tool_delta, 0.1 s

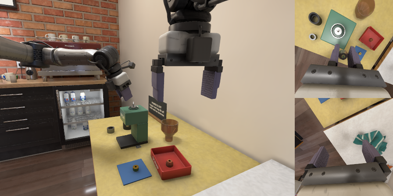R 72 51 272, 0 100 3, 98 -1 20, 94. L -92 130 599, 34 90 29, 64 0 -77, 26. Camera 375, 0 23 97, 100 -1 0

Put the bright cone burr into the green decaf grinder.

R500500500 L542483511505500490474
